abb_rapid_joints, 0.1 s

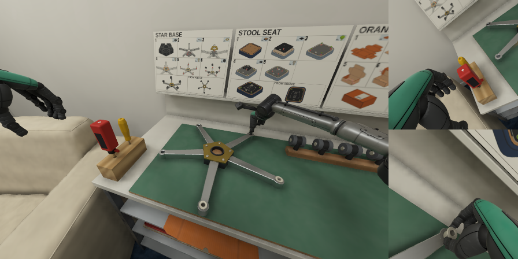R joints 102 37 -94 61 60 -57 52, 754 -293 70, 8 -3 -100, 95 -31 8, 4, tips 16 32 124, 16 59 126, 7 45 63, -10 43 56, -22 42 51. L joints 134 88 -88 113 96 -85 15, 461 365 283, -1 0 -100, -98 20 1, 62, tips 15 -8 124, 21 -85 126, 4 -85 125, -12 -86 122, -27 -88 109. Torso joints 171. Base. Head 0 20. Camera 192 0 434, 84 0 -54, 0 -100 0
T_ROB_R: MoveAbsJ [102.3,37.1,-94.3,60.8,59.8,-56.9,52.4], vmax, fine, tool0;
T_ROB_R: g_MoveTo 4.4;
T_ROB_R: Set_thumb [15.9,32.3,124.0];
T_ROB_R: Set_index [15.7,58.5,125.6];
T_ROB_R: Set_middle [6.8,44.8,62.5];
T_ROB_R: Set_ring [-10.0,43.1,55.9];
T_ROB_R: Set_little [-21.8,41.7,50.9];
T_ROB_L: MoveAbsJ [134.4,87.7,-87.6,112.5,95.6,-85.5,15.4], vmax, fine, tool0;
T_ROB_L: g_MoveTo 61.9;
T_ROB_L: Set_thumb [15.1,-8.2,124.4];
T_ROB_L: Set_index [21.1,-85.3,125.5];
T_ROB_L: Set_middle [3.9,-84.9,125.3];
T_ROB_L: Set_ring [-12.0,-85.5,121.7];
T_ROB_L: Set_little [-27.5,-87.9,109.1];
Set_torso [171.5];
Set_base [0.0,0.0,0.0];
Set_head [0.1,20.2];

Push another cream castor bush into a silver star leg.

T_ROB_R: MoveAbsJ [102.1,36.8,-94.0,60.0,60.5,-57.1,51.8], vmax, fine, tool0;
T_ROB_R: g_MoveTo 0.0;
T_ROB_R: Set_thumb [16.3,44.1,120.4];
T_ROB_R: Set_index [18.0,48.1,121.3];
T_ROB_R: Set_middle [6.8,44.8,62.4];
T_ROB_R: Set_ring [-10.1,43.4,55.7];
T_ROB_R: Set_little [-21.2,40.9,51.4];
T_ROB_L: MoveAbsJ [134.4,87.7,-87.6,112.5,95.7,-85.5,15.4], vmax, fine, tool0;
T_ROB_L: g_MoveTo 61.6;
T_ROB_L: Set_thumb [14.6,-7.7,124.4];
T_ROB_L: Set_index [21.1,-85.0,125.6];
T_ROB_L: Set_middle [3.9,-84.8,125.3];
T_ROB_L: Set_ring [-12.0,-85.7,121.7];
T_ROB_L: Set_little [-27.4,-87.2,109.2];
